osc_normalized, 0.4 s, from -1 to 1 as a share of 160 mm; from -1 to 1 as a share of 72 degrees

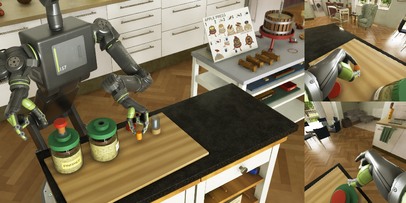R 459 -380 232, 62 17 -77, 26 -97 0, 46, tips 15 5 124, 15 88 125, 7 43 74, -10 40 66, -22 39 60. L 552 -19 61, 47 -45 -76, -70 -72 0, 8, tips 15 -31 124, 16 -62 125, 7 -45 63, -10 -42 56, -22 -42 51. Base. Camera 1318 -705 888, -59 59 -56, 71 70 -2

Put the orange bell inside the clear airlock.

[0.000, 0.000, 0.000, 0.000, 0.000, 0.000, 0.06, 0.000, 0.000, 0.000, 0.000, 0.000, 0.000, 0.000, 0.000, 0.000, 0.000, 0.000, 0.000, 0.000, 0.000, 0.000, 0.006, 0.259, 0.380, 0.000, 0.000, -0.111, 1.00, 0.000, 0.000, 0.000, 0.000, 0.000, 0.000, 0.000, 0.000, 0.000, 0.000, 0.000, 0.000, 0.000, 0.000, 0.000, 0.000, 0.000, 0.000]
